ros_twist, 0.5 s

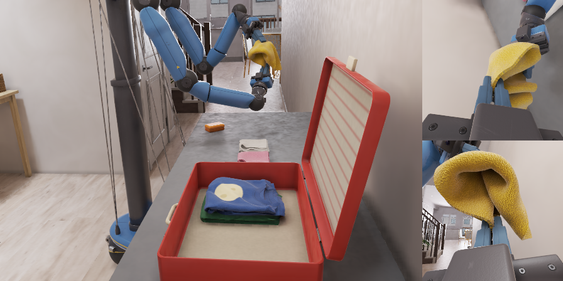R 558 39 309, 20 80 57, 92 -36 18, 7. L 540 57 427, 49 -62 -61, -38 48 -79, 7. Base. Camera 529 -1787 574, -13 94 -32, 99 12 -4

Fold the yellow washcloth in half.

right_twist: {linear: {x: 0.000, y: 0.000, z: 0.000}, angular: {x: 0.00, y: 0.00, z: 0.00}}
right_gripper: {position: 0.000}
left_twist: {linear: {x: -0.003, y: 0.005, z: -0.001}, angular: {x: 0.00, y: 0.00, z: 0.00}}
left_gripper: {position: 0.006}
cmd_vel: {linear: {x: 0.000, y: 0.000}, angular: {z: 0.000}}
